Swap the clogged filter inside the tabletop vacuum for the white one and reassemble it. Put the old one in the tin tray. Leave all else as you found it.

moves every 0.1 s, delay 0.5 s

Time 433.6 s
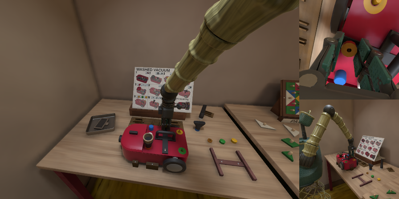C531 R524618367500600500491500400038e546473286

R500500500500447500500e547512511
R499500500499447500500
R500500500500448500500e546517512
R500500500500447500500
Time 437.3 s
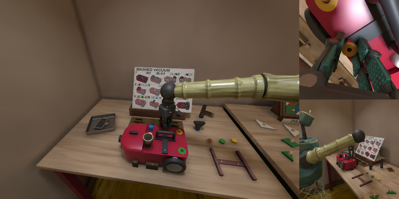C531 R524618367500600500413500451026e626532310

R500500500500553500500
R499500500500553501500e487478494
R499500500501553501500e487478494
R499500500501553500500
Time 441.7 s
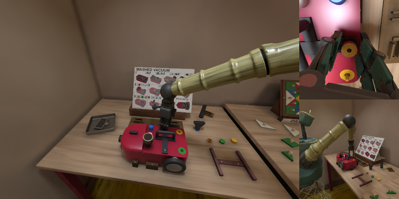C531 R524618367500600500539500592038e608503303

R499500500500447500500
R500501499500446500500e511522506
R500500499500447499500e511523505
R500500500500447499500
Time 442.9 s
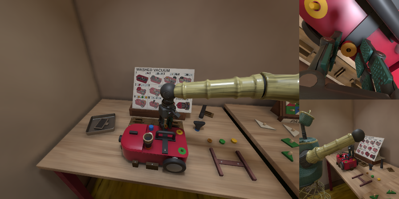C531 R524619367500600500409500459038e626532310

R500500500500503500500
R500500499500516500500
R500500499500531500500e496490498
R499500499500543500500
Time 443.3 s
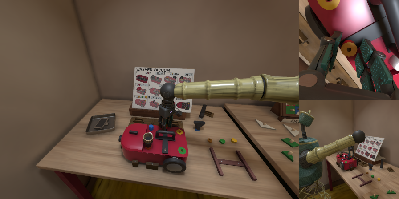C531 R524618367500600500419500442038e627534311

R500500499500551500500e492483497
R499500499500553500490
R499500499500553500500e490481496
R499500499500553500500
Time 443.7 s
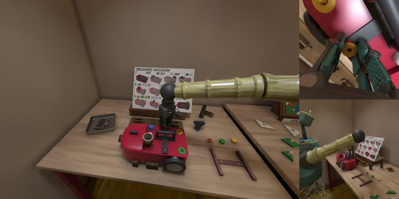C531 R525618367500600500407500463025e626532310

R500500500500553500500e489479494
R499500500500553500500
R499500500501553500500e486478494
R499500500501553500500
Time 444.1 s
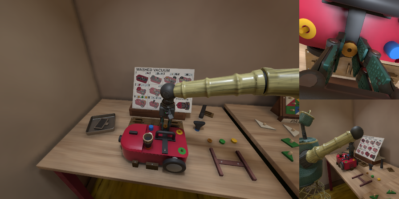C531 R524619367500600500405500531025e623526309

R500500500501553500500e483476493
R500500500501553500500
R500500500501553500500e479474491
R500500500501553500500
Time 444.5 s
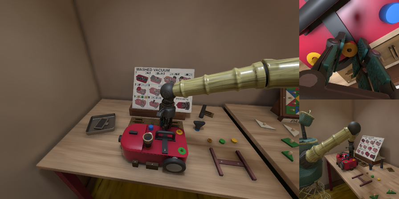C531 R524618367500600499457501590024e618516307

R500499501501553500500
R500499501501553500500e471473490
R500499501501553500500
R500499501501554500500e466474489
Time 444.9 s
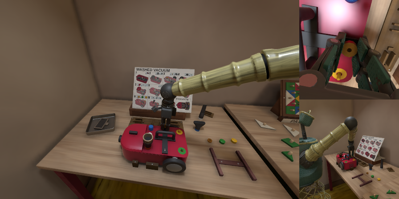C531 R524619367500600499545501589024e608503303

R500499500501553500500
R500499500501553500500
R500499500501553500500e458478487
R501499500501553500500
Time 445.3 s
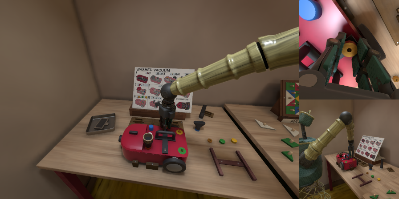C531 R524619367499600499592501539024e599495300

R501499500501553500500
R501499500501553500500e455485488
R501499500501551500500
R501499500501546500500
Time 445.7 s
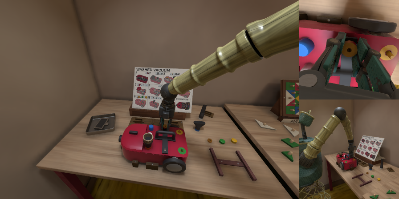C531 R524619367500600500587500450024e579482294

R501499499501538499513e465493491
R501499499501521499500
R501499500501504499500
R500500500500485500500
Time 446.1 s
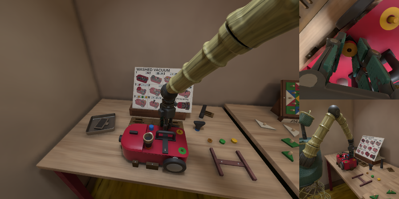C531 R524619367499600499524500403024e559475289

R499501500500468500500
R500501500500457500500
R500500500500450500500e544510510
R499500500500447499500e547514512
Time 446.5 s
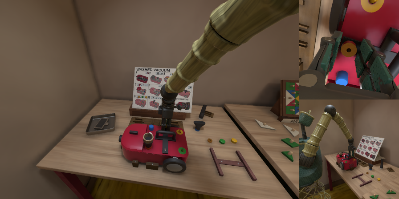C531 R525618367500600500489500401038e551474287

R500500500500447499500
R500500500499448500500
R499500500499447500500e544521512
R500500500500447500500
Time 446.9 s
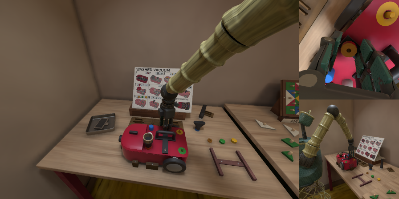C531 R524619367499600500539500408037e560475289

R500500500500447500500e539525511
R499500500500448500500
R499501500500447500500e534527511
R500501500500447499500
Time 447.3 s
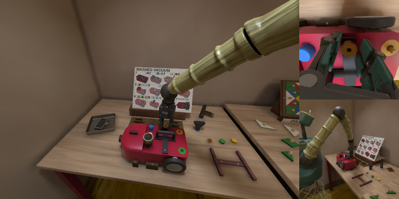C531 R524618367500600500594500466037e580482294

R500500500500448499500e528527510
R499500500500447500500
R500501500499447500500e523527508
R500500500499447500500
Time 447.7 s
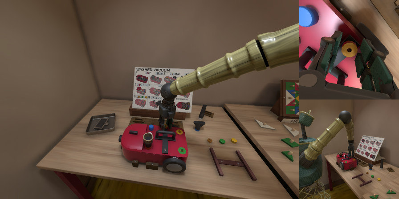C531 R524618367499600500589501545037e597493299

R499500500500447500500e518525508
R499500500500447500500e517525508
R500501499500447499500
R500501500500447499500e513522506
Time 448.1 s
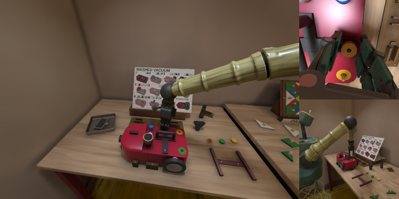C531 R525619367500600500519500598037e612507304

R499500500500447500500
R499500500500447500500e512523505
R500500500500447500500
R500500500500447500500e510520504
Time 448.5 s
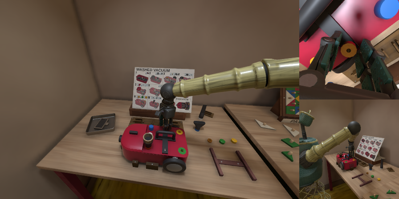C531 R524619367500600500442501582037e619517307

R499500500500448500500e508519505
R499500500500454499500
R500500500500463499500e504513503
R500500499500478500500
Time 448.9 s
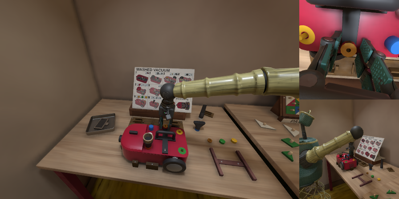C531 R524618367500600500401500514037e624527309

R500501500
hold
hold
R499499500500500500480
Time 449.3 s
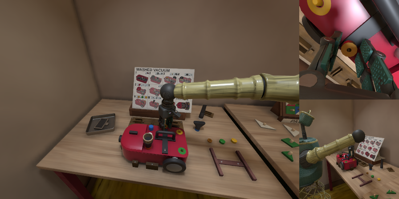C531 R525618367501600501415501447037e627534311

R500498500500503500500
R500499500500516500500
R500499499500531500500e496490498
R500499499500543500500
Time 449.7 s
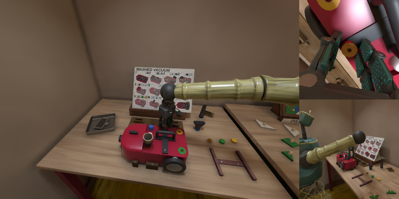C531 R525619367500600500418500442037e627535311

R499499499500550500500e492482497
R499499499500553500490
R499499499500553501500e491481495
R499499499500554501500
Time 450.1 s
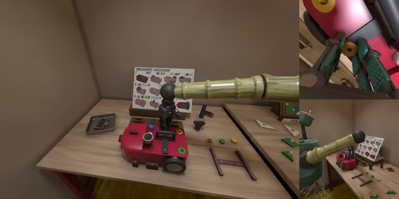C531 R524618367500600501410500457024e627533310

R499499499500553501500e490480494
R499499500501553501500e490480494
R499499500501553501500
R499499500501553501500e486477493
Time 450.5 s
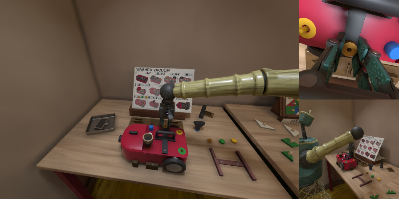C531 R524619367501600500405501530024e623526309

R499499500501553500500
R500499500501553500500e482475491
R500499500501554500500
R500499500501553500500e478474491
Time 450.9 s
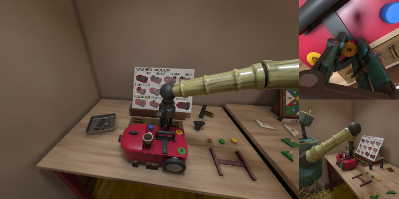C531 R524619367501600499457501590024e618517307

R500499501501553500500
R500499501501553500500e472473490
R501499500501553499500
R501499500501554499500e466473488
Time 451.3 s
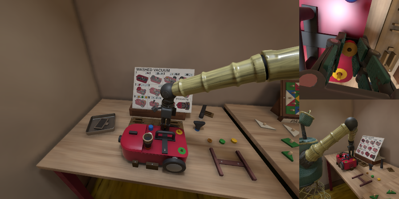C531 R524618367500600499545501589024e609504303

R501499500501553499500
R501499501501553499500
R501499501501553500500e458477488
R500499500501553500500
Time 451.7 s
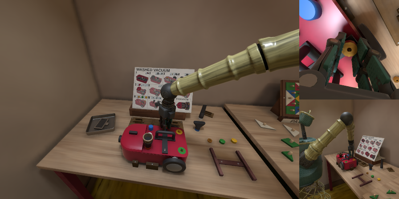C531 R524619367499600499596501529024e596493299

R501499500500553500500e455481488
R501499500500553500500e455484489
R501499500501552499500e455487488
R501499500501546499500
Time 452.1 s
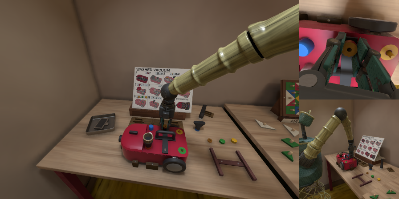C531 R524619367499600500591501459024e584485296

R501499499501537499500
R501499499500522499500
hold
hold
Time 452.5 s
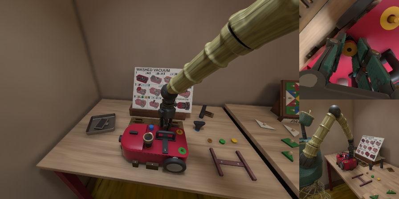C531 R524619367499600500533500406024e566477291

R501500500500500500500
hold
hold
hold
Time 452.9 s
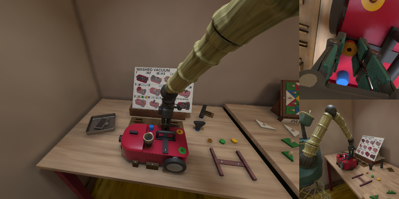C531 R524619367499600500488500401024e552474288

R501499499500498499514
R501499499500495499500
R501499499500483499500
R500500499500468499500
R500500500500457499500e538508508
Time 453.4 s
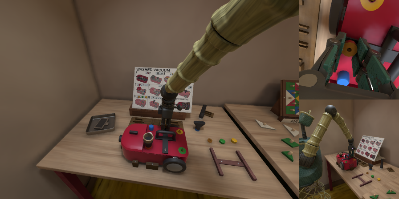C531 R524619367499600500487500401024e552474288

R500500500500450500500
R500500500500447500500
R500500500500447500500e544517512
R499500499499447499500
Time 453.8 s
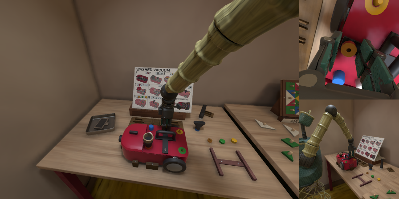C531 R524619367500600500513500401038e557475289

R500501500499447499500e543522513
R500501500500448500500
R500500500500448500500e539525511
R499500500500447500500
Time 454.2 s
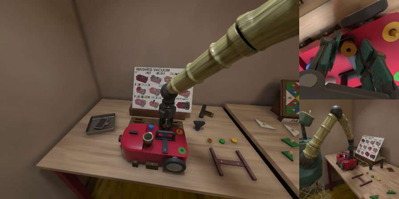C531 R524618367500600501573501432038e571479292

R499500500499447500500e532527510
R499500500500447499500
R500500500500447500500e527527509
R499500500500447500500
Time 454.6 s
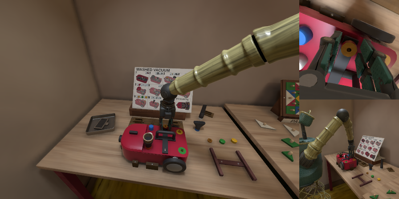C531 R524619367500600500600500506038e590488297

R500501500500448500500e522527509
R499500500500447499500
R499500500500447499500e518526508
R499500500499447500500
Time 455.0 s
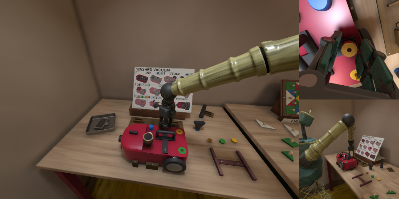C531 R524618367500600500564500577038e604499301

R500501500499447500500e515525507
R500500500500446500500
R499500499500446500500e512522505
R499500499500447500500
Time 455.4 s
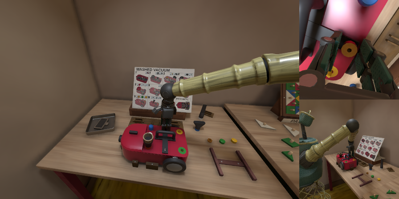C531 R524618367501600500479500598038e616513306

R500500500500447500500e510521505
R500500500500449499500
R500501500500450499500e507519505
R499500500500454500500
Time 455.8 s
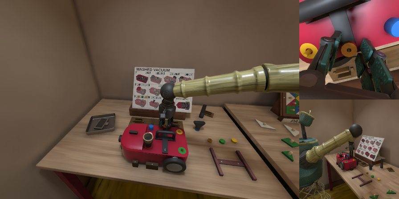C531 R524618367500600500420500560038e621521308

R499500501500461500500e505514503
R500500500500477500500
R500500500500492500500
hold
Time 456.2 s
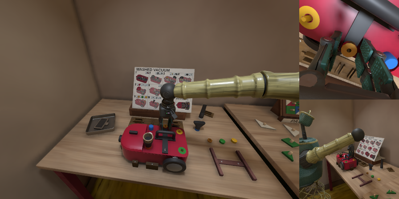C531 R524618367501600500401501484038e625530310

hold
R500500500500501500479
R499500500500503500500
R499500500500516500500
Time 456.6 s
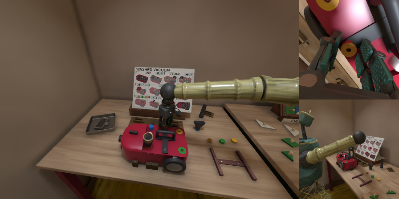C531 R524618367500600500419500441038e627536311

R499500500500531500500e496491499
R499500500500543500500
R500500500500550500500e493483497
R499500500500552500490
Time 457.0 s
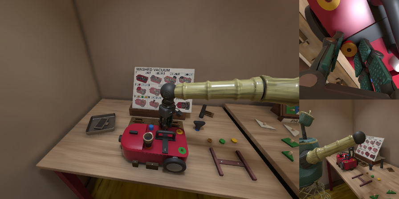C531 R525618367500600500419500442025e628535311

R499500500500552501500e492482495
R499500499500553501500e492482495
R499500499501553501500e491482495
R499500500501553501500
